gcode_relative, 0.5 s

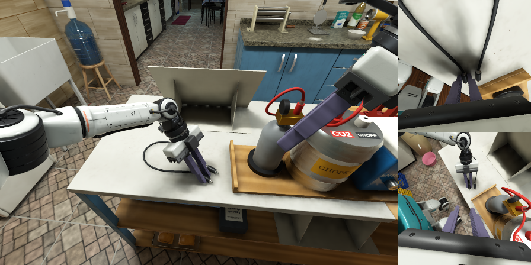R 357 -194 297, 11 36 -93, 66 -72 -20, 33. L 464 -51 17, -33 -41 -85, 78 -62 0, 18. Base. Head -5 44. Camera 152 -7 526, 72 -6 -70, -9 -100 0

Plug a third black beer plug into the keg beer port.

T2 G91 G1 X0.4 Y-0.1 Z13.8 A0.0 B0.0 C0.0 S0.0
